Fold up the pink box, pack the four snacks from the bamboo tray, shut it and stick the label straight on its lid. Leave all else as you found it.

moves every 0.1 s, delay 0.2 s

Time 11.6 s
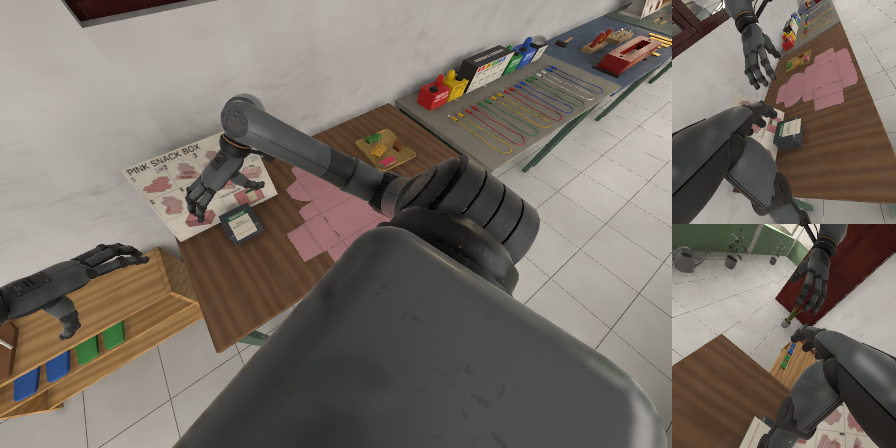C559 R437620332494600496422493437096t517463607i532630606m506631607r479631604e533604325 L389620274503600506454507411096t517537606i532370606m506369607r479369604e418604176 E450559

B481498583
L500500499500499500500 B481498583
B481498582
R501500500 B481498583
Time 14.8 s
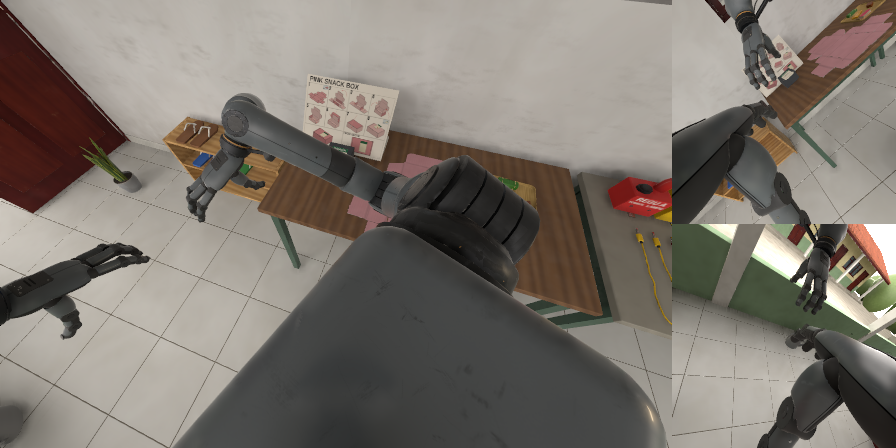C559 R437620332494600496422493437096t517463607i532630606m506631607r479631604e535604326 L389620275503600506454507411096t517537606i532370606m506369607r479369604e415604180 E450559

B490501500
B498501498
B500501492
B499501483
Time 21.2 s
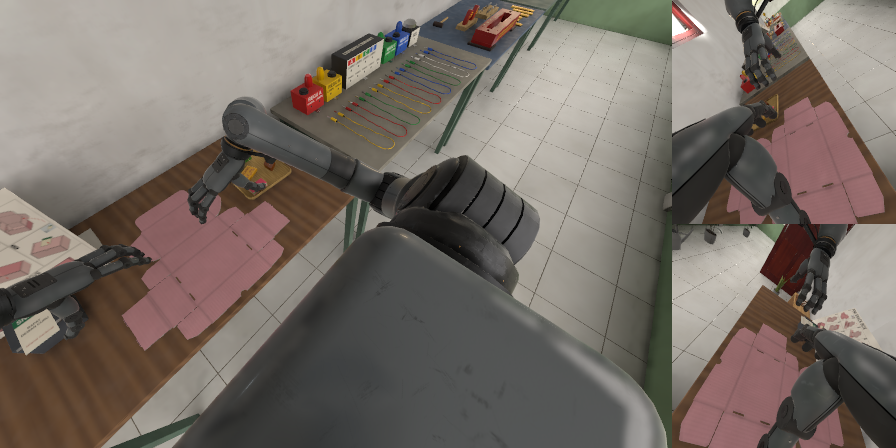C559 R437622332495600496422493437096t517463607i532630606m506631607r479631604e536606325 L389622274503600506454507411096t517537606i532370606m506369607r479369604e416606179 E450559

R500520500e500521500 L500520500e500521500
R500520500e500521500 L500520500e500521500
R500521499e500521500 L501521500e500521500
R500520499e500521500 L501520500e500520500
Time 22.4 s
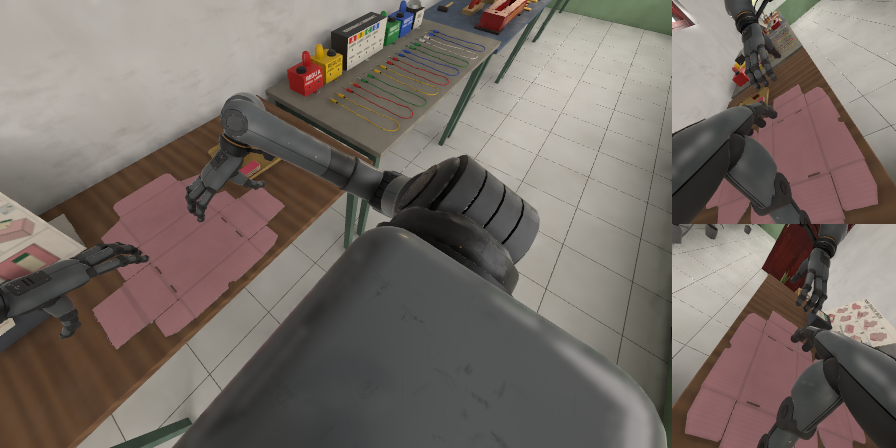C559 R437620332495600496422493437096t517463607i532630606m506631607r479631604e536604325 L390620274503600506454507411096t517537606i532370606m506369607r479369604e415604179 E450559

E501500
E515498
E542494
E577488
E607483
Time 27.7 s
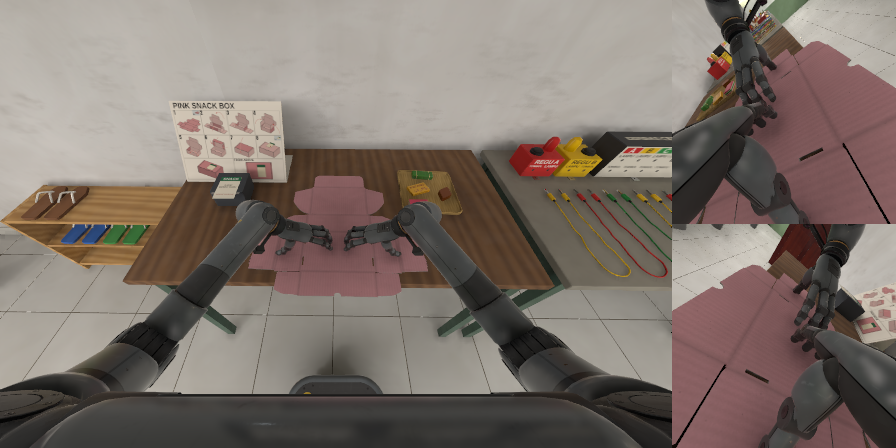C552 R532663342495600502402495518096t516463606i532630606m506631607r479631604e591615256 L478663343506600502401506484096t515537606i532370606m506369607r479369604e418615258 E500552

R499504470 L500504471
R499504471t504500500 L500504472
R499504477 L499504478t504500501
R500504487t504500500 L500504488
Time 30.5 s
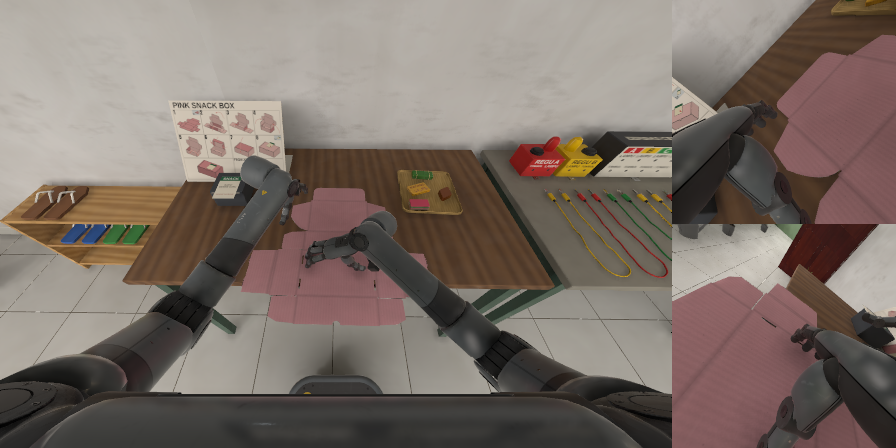C552 R502661330498600499401498513096t517463606i532630606m506631607r479631604e580619259 L468644378500599487481487403096t517537606i532370606m506369607r479369604e436609279 E500552

L501502516499491501500
hold
hold
hold
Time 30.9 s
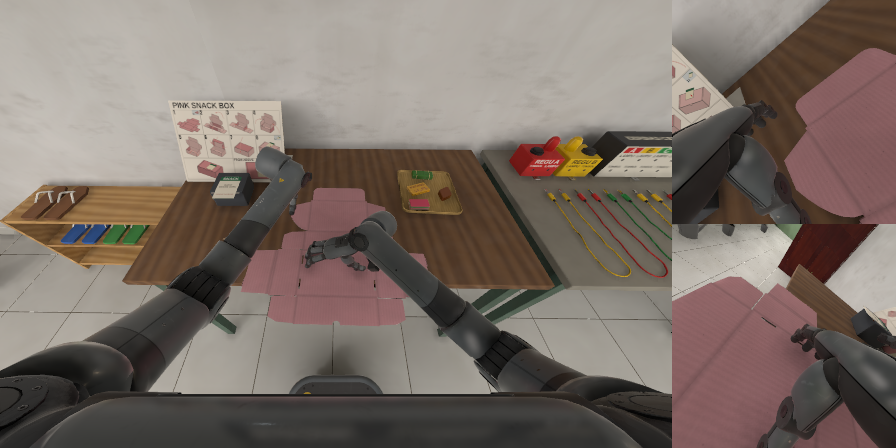C552 R502661330498600499401498513096t517463606i532630606m506631607r479631604e580619259 L469645386502599484499484401096t517537606i532370606m506369607r479369604e440605284 E500552

hold
hold
Li500501501m500501501
Lt499496504i499506506m500519507r501508504
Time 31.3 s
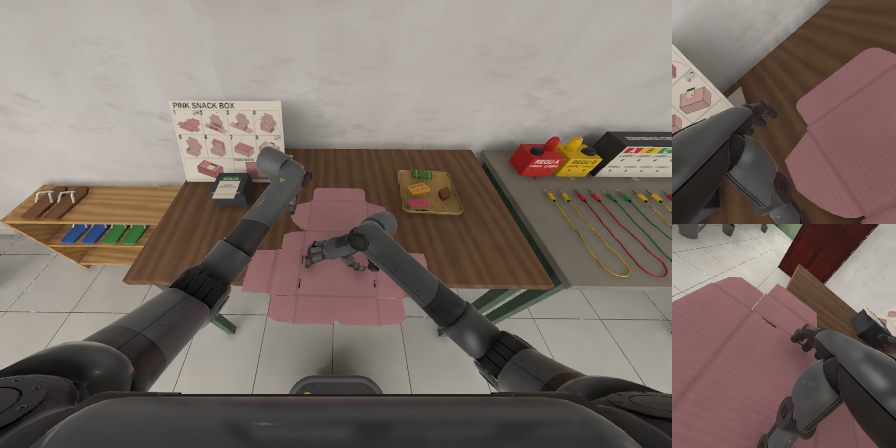C552 R502661330498600499401498513096t517463606i532630606m506631607r479631604e580619259 L469645386502599485498485401096t517537606i532370606m506369607r479369604e441605285 E500552

Lt499488510i498513512m500558502r504545510
Lt500480513i498519514m500577478r507580489
Lt500482510i498518510m500560462r506573465
Li498513506m500528470r503540458
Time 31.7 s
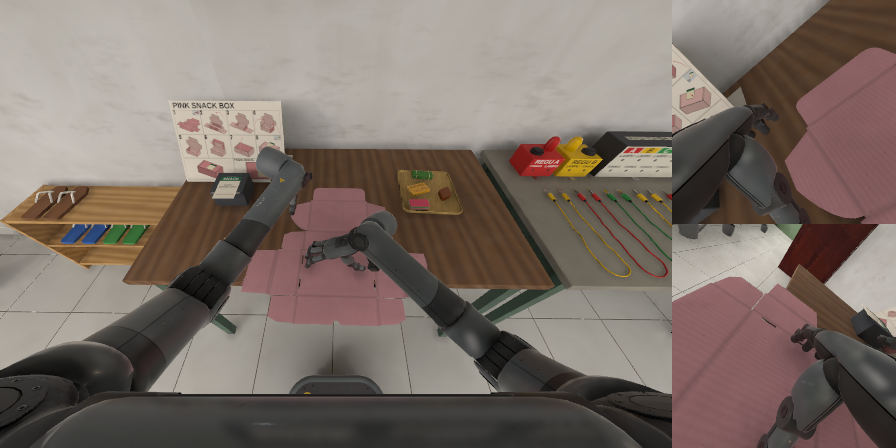C552 R502661330498600499401498513096t517463606i532630606m506631607r479631604e580619259 L469645386502599485498485401096t516529614i531378615m506412614r483401614e440605284 E500552

Lt500494503m500507487
Lm500502494
Lr500501494
hold
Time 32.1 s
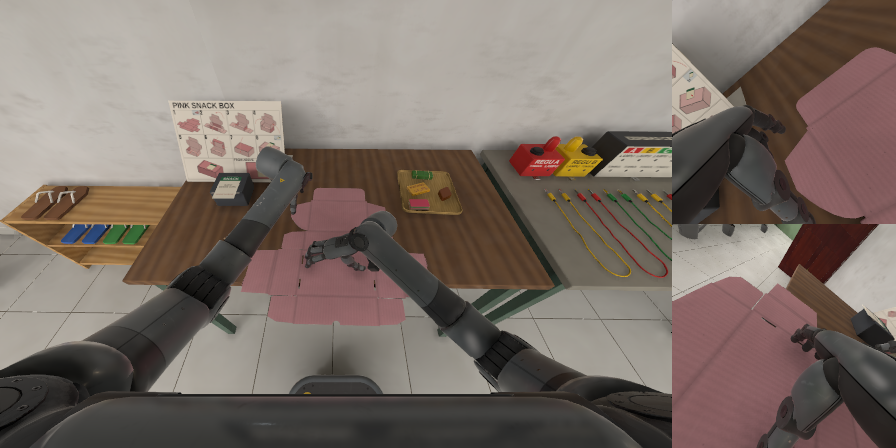C552 R502661330498600499401498513096t517463606i532630606m506631607r479631604e580619259 L469645386502599485498485401072t517513622i529394624m506455578r487459571e440605284 E500552

hold
R500502500
R500504500
R500506500
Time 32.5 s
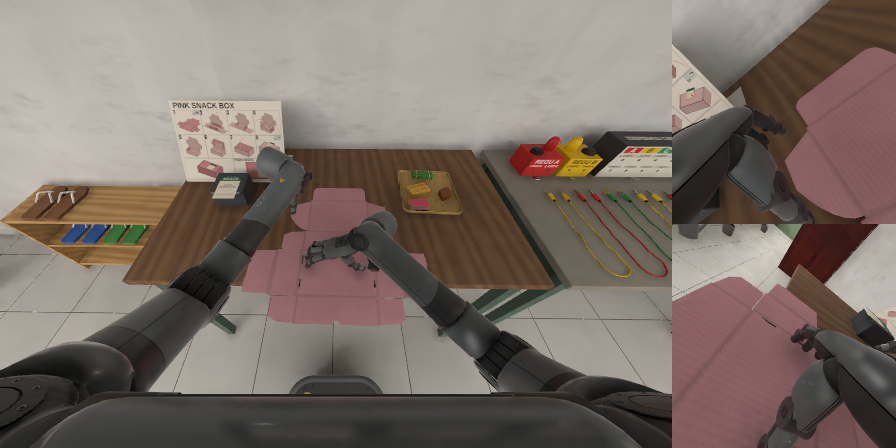C552 R502661330498600499401498513096t517463606i532630606m506631607r479631604e580619259 L469645386502599485498485401071t517513622i529395624m506456575r487460567e440605284 E500552

R500507500
R500507500
R500507499
R500508499
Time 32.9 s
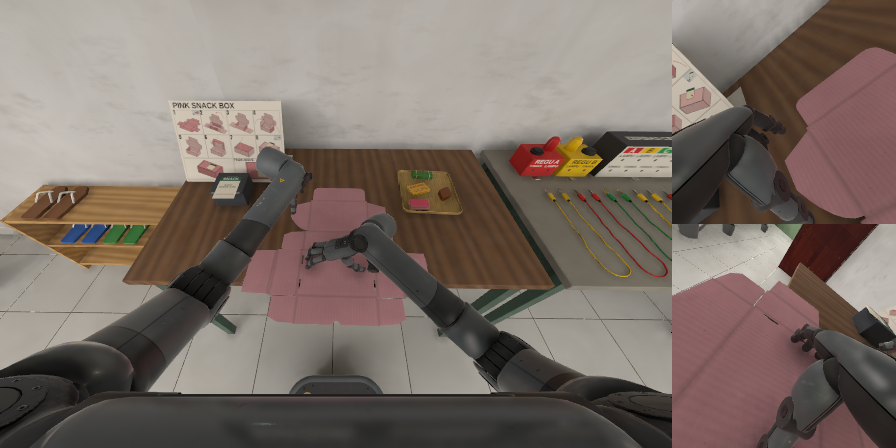C552 R502663331498600499401498513096t517463606i532630606m506631607r479631604e580619259 L469645386502599485498485401071t517513622i529395624m506456575r487460567e440605284 E500552

hold
hold
R501508500m500499501
R501510500m500499502
hold
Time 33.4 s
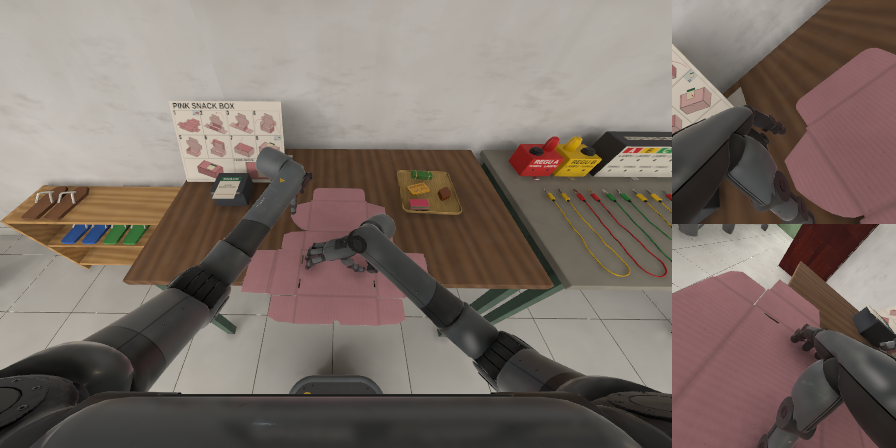C552 R502664331498600500401498513096t517463606i532630606m506632606r479631604e580619260 L469645387502599485498485401071t517513622i529395624m506456575r487460567e440605285 E500552

R501511499
hold
Rt499501501m500498503
hold
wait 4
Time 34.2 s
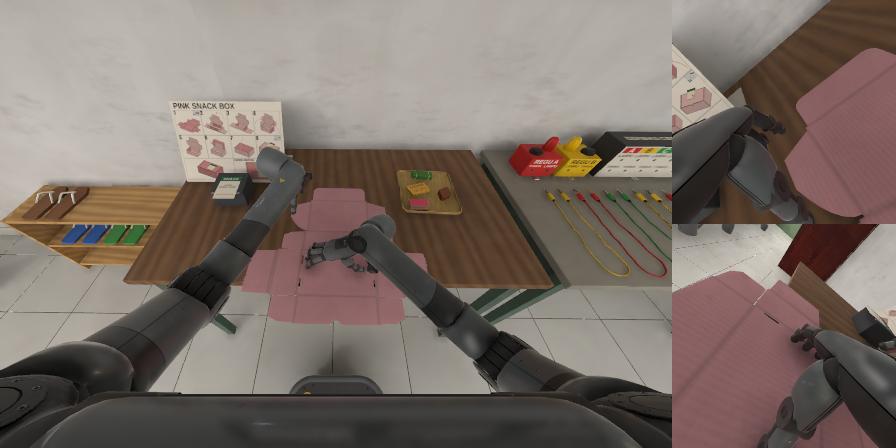C552 R502664331498600500401498513096t517463606i532630606m506632607r479631604e580619260 L469645387502599485498485401071t517513622i529395624m506456575r487460567e440605285 E500552

hold
Rm500497503
L499502502t500491501i499507501
L500504505t500485501i499513501
L500506507t500484498i499514499
L501507508500500501500t500486491i499512494
L501507508t500487485i499512486
L501506508t500490493i499509495
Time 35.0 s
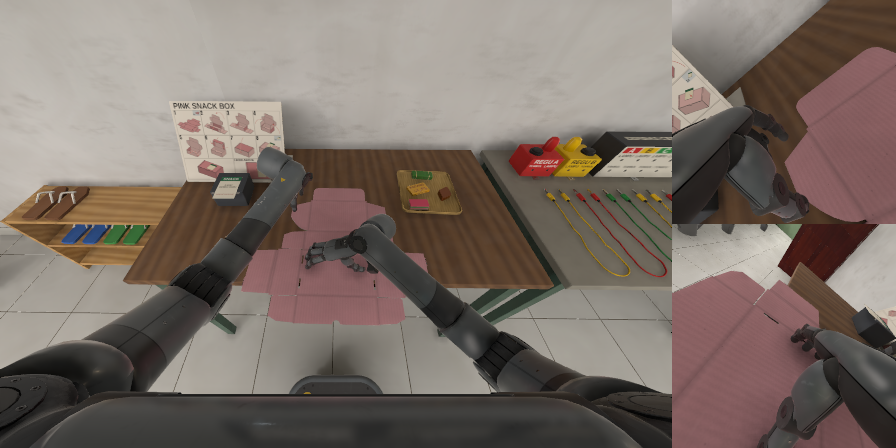C552 R502664331498600500401498513096t517463606i532630606m506632607r479631604e580619260 L469647389501599485498485401043t517493620i527412623m506456575r487460567e441604286 E500552

L500507508t500489499i499512497m500500498r500500498
Rm500496503 L500507508501500500500t500500497i500502495m500501500r500500501
L501507508t500497498i500503498m500501499r500500499
Rt500502501 L501508508t501489496i499510497m500500497r500500498
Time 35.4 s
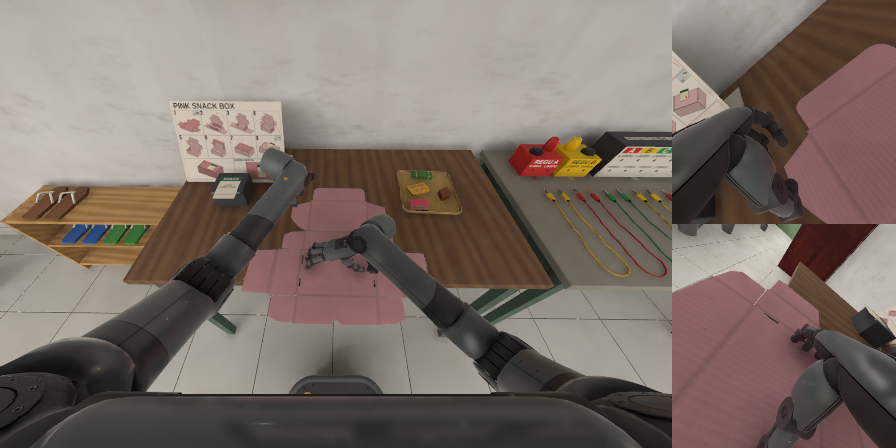C552 R502664331498600500401498513096t517463606i532630606m506632607r479631604e580619260 L469649391501599485498485401025t517482613i526425615m506456574r487460566e443603288 E500552

L500508508500501501500t500502500i500498499m500500501r500500501e499493506
L500509507t500497499i500503497m500500499r500500499e497493506
L499509507t500509498i501492497m500500502r500500502e499494505
L500510506t500506498r500500501e502496504
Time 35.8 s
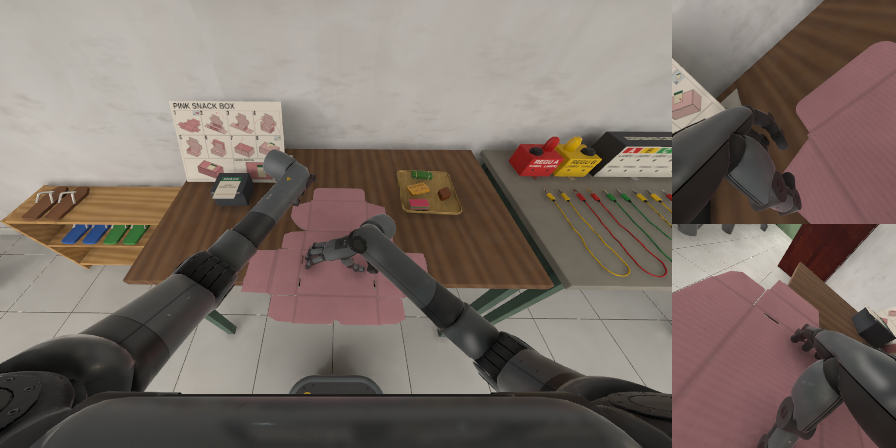C552 R502664331498600500401498513096t517463606i532630606m506632607r479631604e580619260 L469651394499599486498486401021t517479610i526428611m506456573r487460566e443601290 E500552

Rt499502502 L500510505t500506499
L501512503i500498500
Rm500496503 L500512502
L500512502
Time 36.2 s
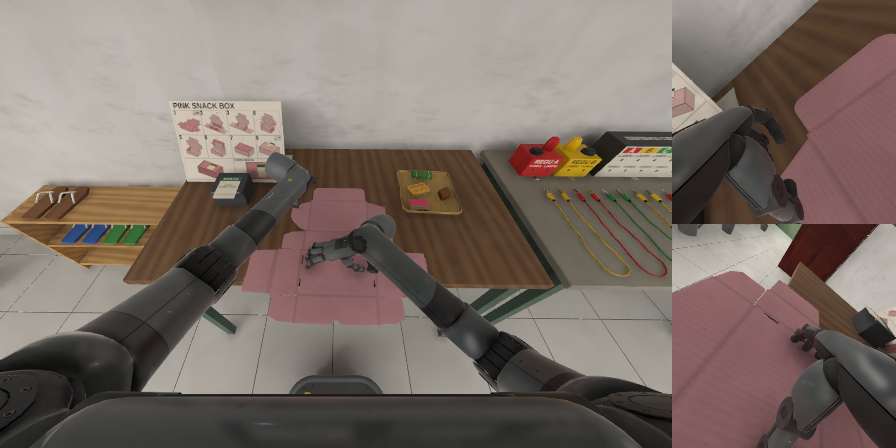C552 R502664331498600500401498513096t517463606i532630606m506632607r479631604e580619260 L469655395499599486498486401029t517485608i527422609m506456574r487460567e444599292 E500552

L500511502
Rm500495503 L500507502
hold
L499502501
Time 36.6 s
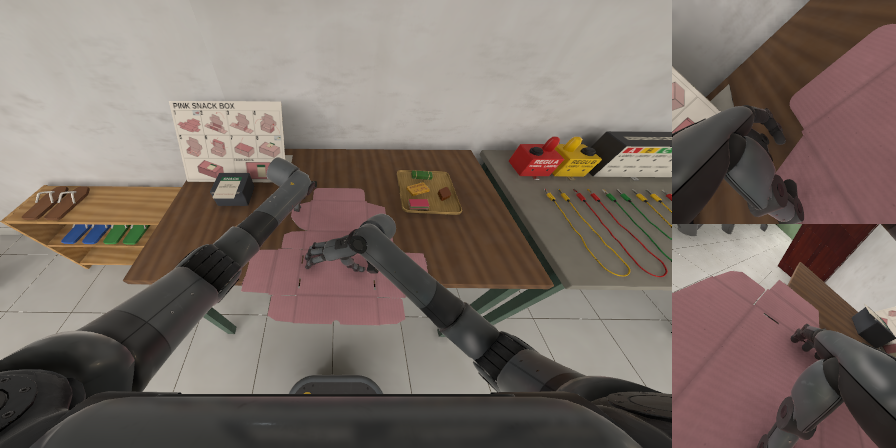C552 R502664331498600500401498513096t517463606i532630606m506632607r479631604e580619260 L470659396500599486498486401030t517485608i527422609m506456574r487460567e446598292 E500552

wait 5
L500502503
L500503503
Rt500503502
hold
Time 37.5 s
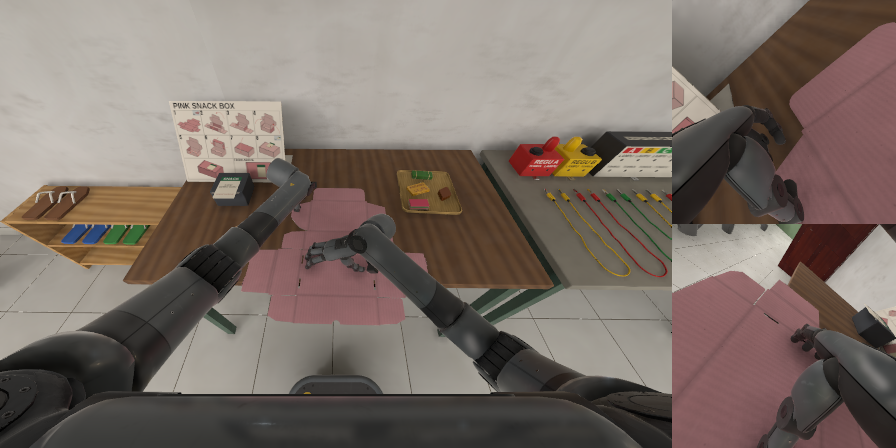C552 R502664331498600500401498513096t517463606i532630606m506632607r479631604e580619260 L469660396500599486498486401030t517485608i527422609m506456574r487460567e446598292 E500552

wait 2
Rm500494503 L500504502
Rm500494503 L500505502
Rm500494504 L500505501
L499505501
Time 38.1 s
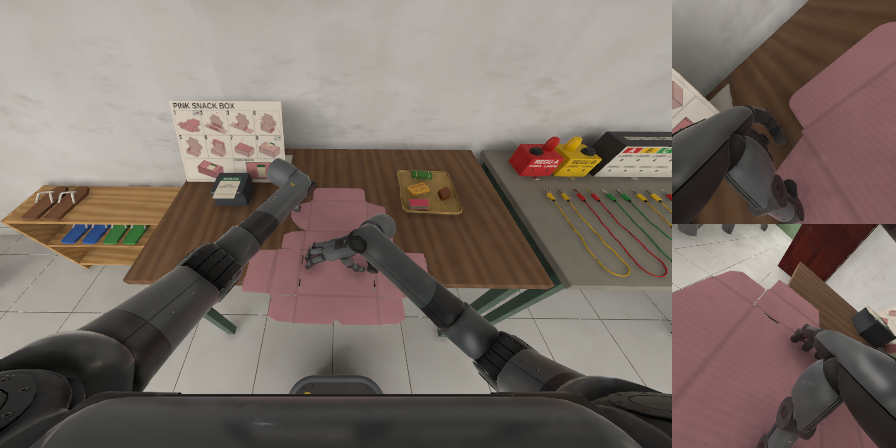C552 R502664331498600500401498513096t517463606i532630606m506632607r479631604e580619260 L470660396500599486498486401030t517485608i527422609m506456574r487460567e446598293 E500552

L499505501
L500505502
L500505502
Rt499503503 L500505501
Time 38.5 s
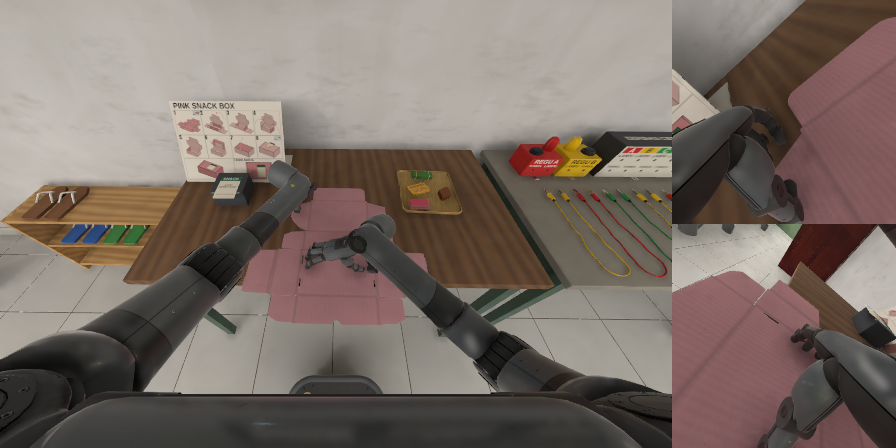C552 R502664331498600500401498513096t517463606i532630606m506631607r479631604e580619260 L469662396500599486498486401030t517485608i527422609m506456574r487460567e447598293 E500552

Rm500494505 L500505501
L500505501
L500501501
hold
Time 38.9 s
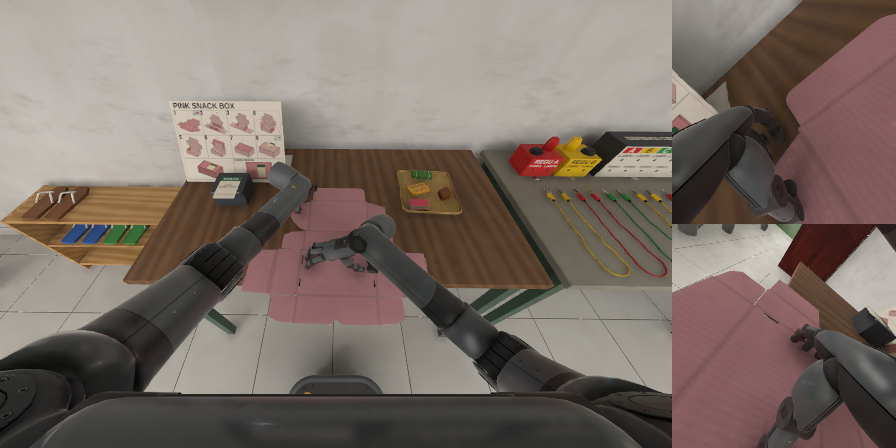C552 R502664331498600500401498513096t517463606i532630606m506631607r479631604e580619260 L470663396500599486498486401030t517485608i527422609m506456574r487460567e447598293 E500552

Rm500493504
L499502502
hold
hold
Rt500504503 L500502501
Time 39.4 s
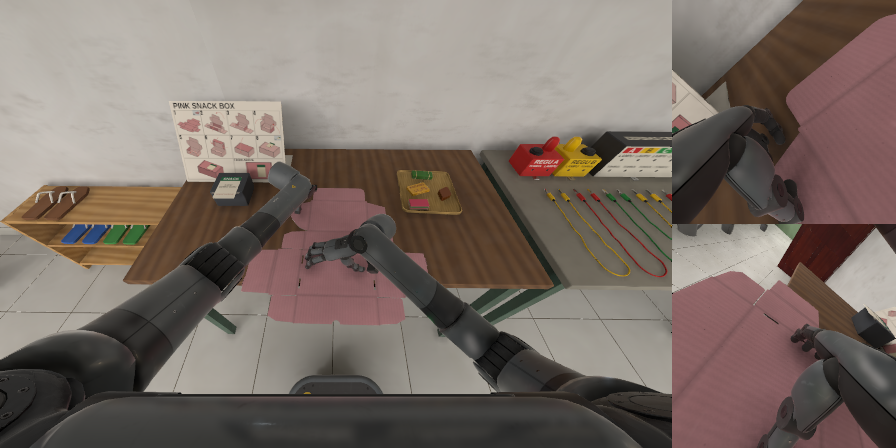C552 R502664331498600500401498513096t517463606i532630606m506631608r479631604e580619260 L470663396500599486498486401030t517485608i527422609m506456574r487460567e447598293 E500552

Rm500493503 L500502499
L499502497
L499503497
L499503497
L500503496
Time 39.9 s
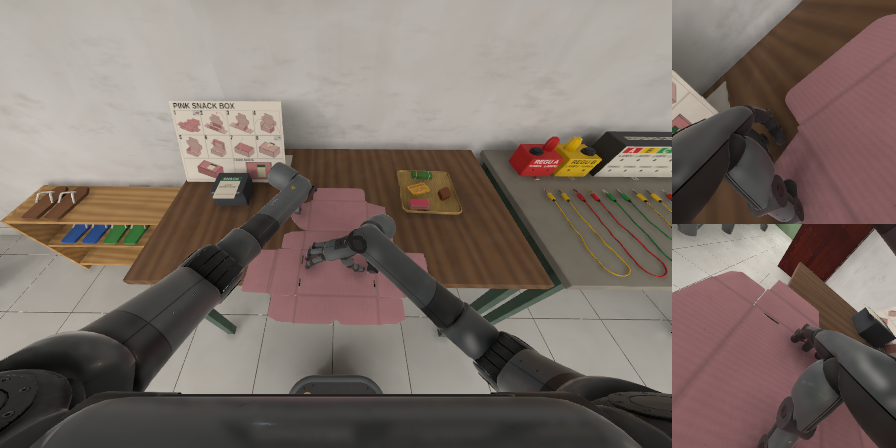C552 R502664331498600500401498513096t517463606i532630606m506631607r479631604e580619260 L469663395500599487498487401030t517485608i527422609m506456574r487460567e446599292 E500552

L500503496
L500502496
L499502496
R501511499m500493504 L500501501500500500500
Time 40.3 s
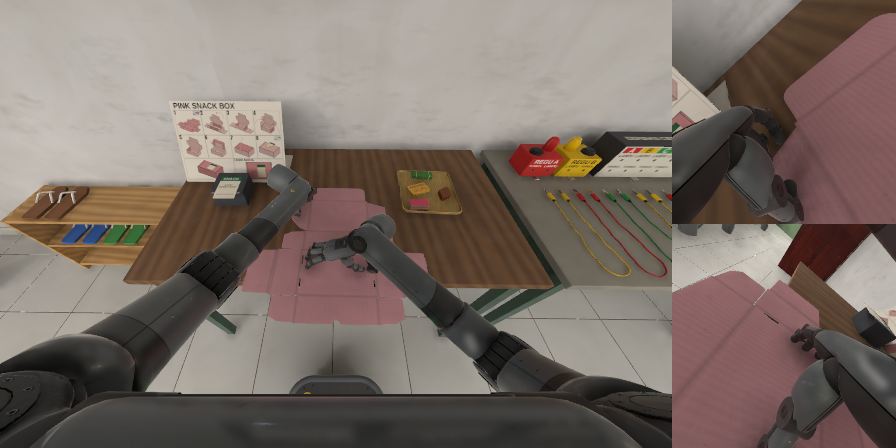C552 R502664331498600500401498513096t517463606i532630606m506631607r479631604e580619260 L470663393500599487498487401030t517485608i527422609m506456574r487460567e445601290 E500552

Rm500493505 L500502503i500504500
hold
Rt500504504 Li500503500
Li500503500
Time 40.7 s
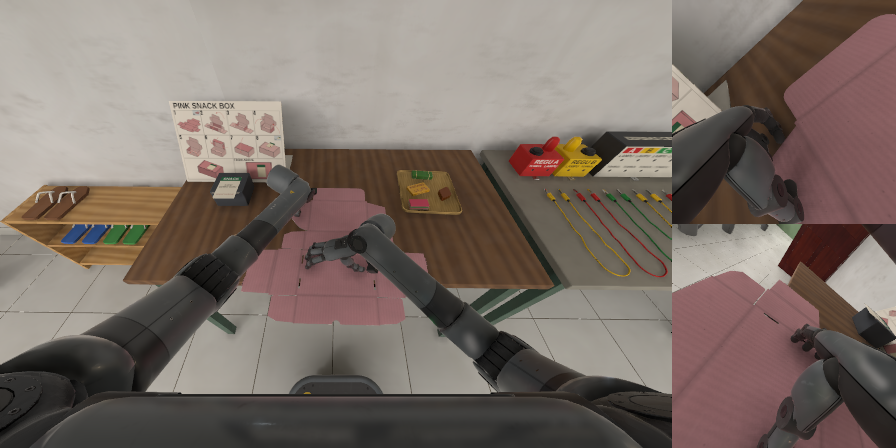C552 R502664331498600500401498513096t517463606i532630606m506631607r479631604e580619260 L469663393500599487498487401031t517485608i527421609m506456574r487460567e444602289 E500552

hold
Rt499504504 L500502500
L500502498i500503499
Li500504499
Rt499505504
hold
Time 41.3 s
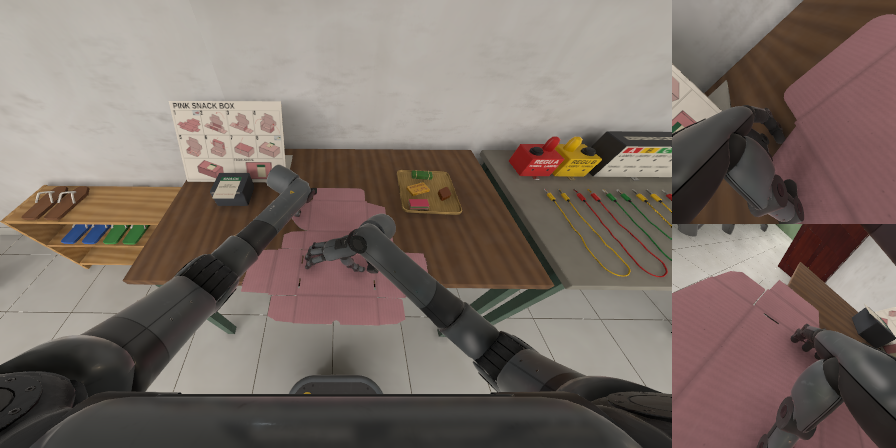C552 R502664331498600500401498513096t517463606i532630606m506631607r479631604e580619260 L469663392500599487498487401031t517485608i527420610m506456574r487460567e444602289 E500552

Li500506499
L500502499i499507499
L500501499
L500499499i499508498
L500498499
L500496498i499509497
L500495498
L500494497i499510497
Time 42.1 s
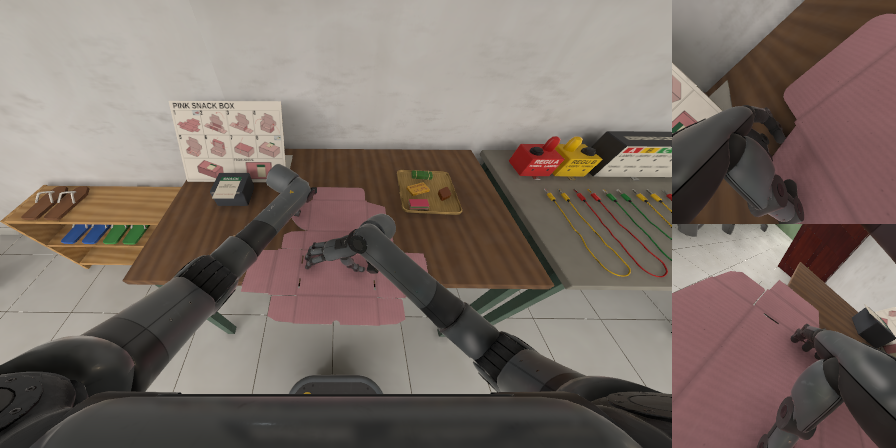C552 R502664331498600500401498513096t517463606i532630606m506631607r479631604e580619259 L469661392500599487498487401031t517485608i527419610m506456574r487460567e443602288 E500552

L501494497
L501493497i499510497
L501491496i499511497
L501488495
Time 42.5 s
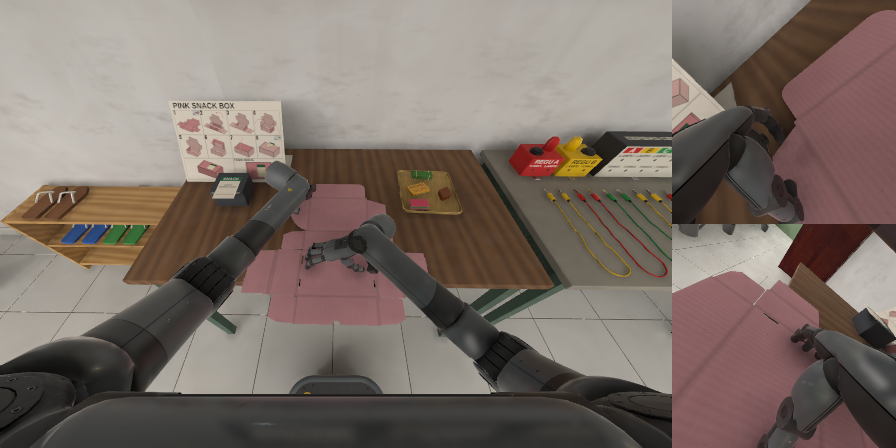C552 R502664331498600500401498513096t517463606i532630606m506631607r479631604e580619259 L469658392500599488498487401031t517485608i527420609m506456574r487460567e442603288 E500552

L501485493i499512497
L501484492
L501483491
L502485491i499513496
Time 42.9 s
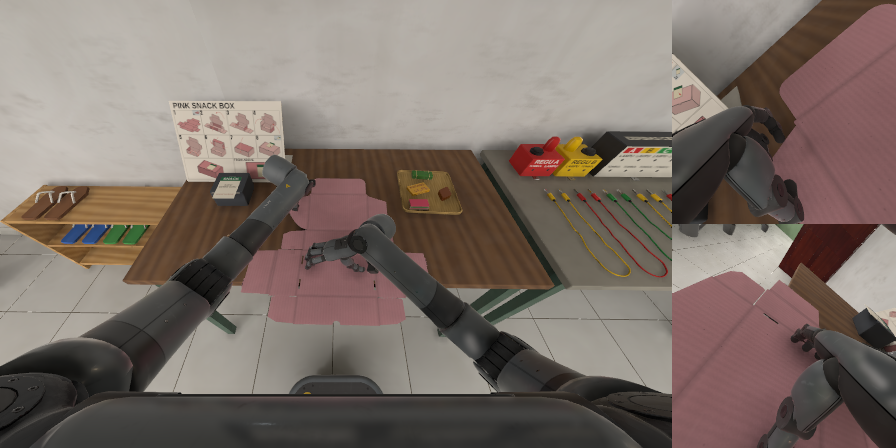C552 R502664331498600500401498512096t517463606i532630606m506631607r479631604e580619259 L469651390500599488499488401031t517485608i527420609m506456574r487460567e440604287 E500552

L502488491
L502491492
L502493493i499512497
L501496495i499511498
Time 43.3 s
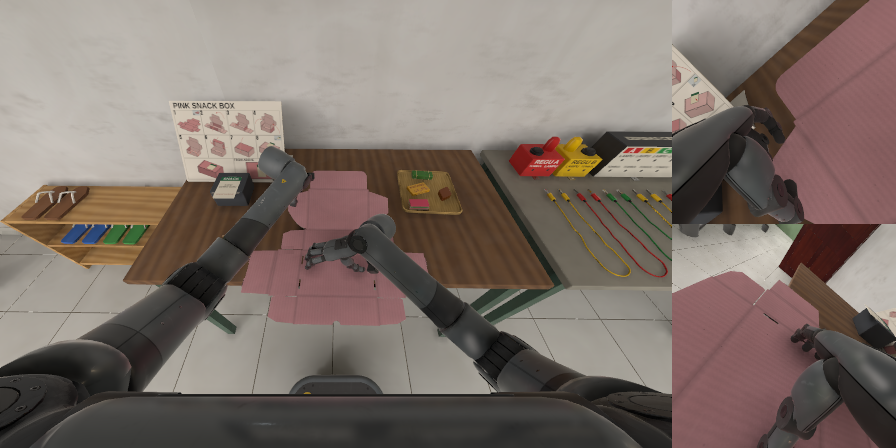C552 R502664331498600500401498512096t517463606i532630606m506631607r479631604e580619259 L469643388500599488499488401030t517485608i527422608m506456574r487460567e438604286 E500552

Rt499506505m500492505 L501500497
L501506501i499507499
L501513506i500504500
L501520508i500503501
